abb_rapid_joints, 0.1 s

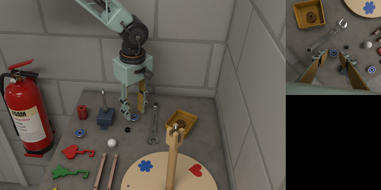R joints -28 50 87 0 43 -108, 803 416 48, 0 0 -100, -69 -72 0, 55. Torso joints 145. Base. Camera 924 -375 756, -9 78 -62, 99 11 0
MoveAbsJ [-28.2,49.6,87.5,0.3,42.8,-108.0], vmax, fine, tool0;
g_MoveTo 55.3;
Set_torso [144.8];
Set_base [0.0,0.0,0.0];

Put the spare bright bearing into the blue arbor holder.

MoveAbsJ [-28.1,50.4,87.9,0.4,41.6,-108.1], vmax, fine, tool0;
Set_base [0.1,-0.2,0.0];
